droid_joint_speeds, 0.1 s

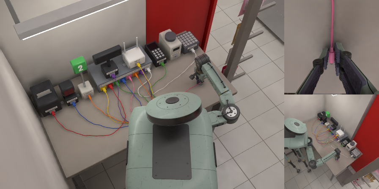R joints 83 100 -78 110 96 -97 86, 646 -233 20, 6 -10 -99, 85 52 0, 12. Torso joints 573. Base. Camera -577 99 1771, 54 2 -84, 3 -100 -1

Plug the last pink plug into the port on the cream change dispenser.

[-0.01, 0.06, 0.10, -0.05, 0.09, -0.08, -0.02, 1.00, 0.001, 0.000, 0.000, 0.00]
